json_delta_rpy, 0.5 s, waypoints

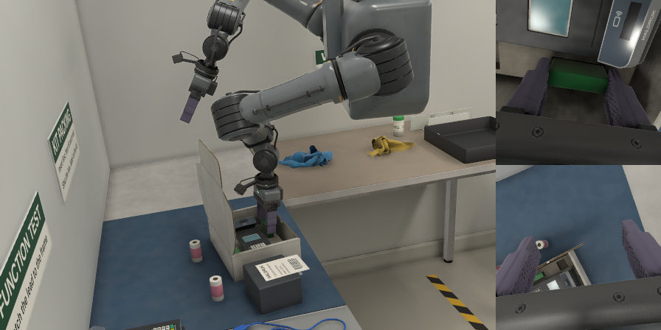R 509 -150 391, 50 0 -87, 0 -100 0, 91. L 312 -57 54, 8 3 -100, 31 -95 0, 60. Base. Camera 311 1341 797, 3 -93 -37, -100 1 -10

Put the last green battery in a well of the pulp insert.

{"left": {"position": {"x": -0.1, "y": 0.4, "z": -14.6}, "rotation": {"roll": 0.0, "pitch": -0.1, "yaw": 0.0}, "grip": 0.57}}
